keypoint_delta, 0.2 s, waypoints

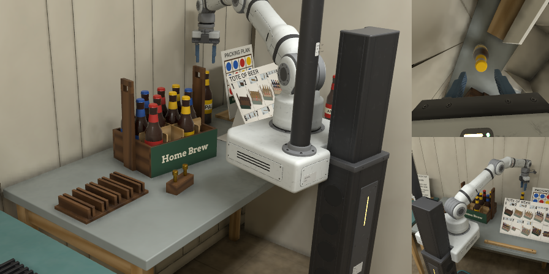R 9 453 2119, 0 100 0, 99 0 -14, 56. Base. Camera 733, 1 35 94, 100 -2 0

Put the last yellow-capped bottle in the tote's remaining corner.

R500500499500500501500500501 B500499503
